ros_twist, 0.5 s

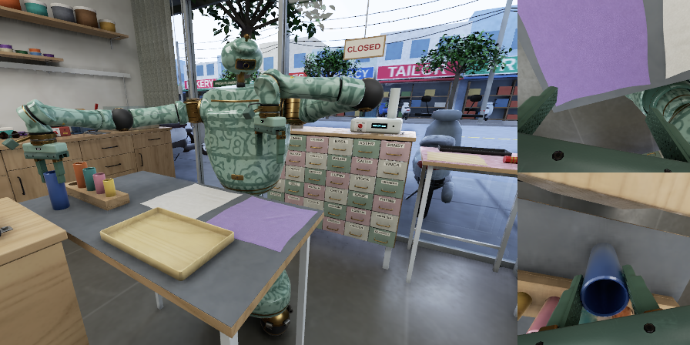R 598 -466 106, 0 -2 -100, 24 -97 2, 47. L 374 215 183, 0 -1 -100, -64 -77 1, 110. Base. Camera 1085 437 346, -90 -33 -28, -34 94 -1

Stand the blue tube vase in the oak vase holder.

right_twist: {linear: {x: 0.000, y: 0.001, z: 0.027}, angular: {x: 0.01, y: 0.00, z: 0.00}}
right_gripper: {position: 0.037}
left_twist: {linear: {x: 0.000, y: 0.000, z: 0.000}, angular: {x: 0.00, y: 0.00, z: 0.00}}
left_gripper: {position: 0.110}
cmd_vel: {linear: {x: 0.000, y: 0.000}, angular: {z: 0.000}}
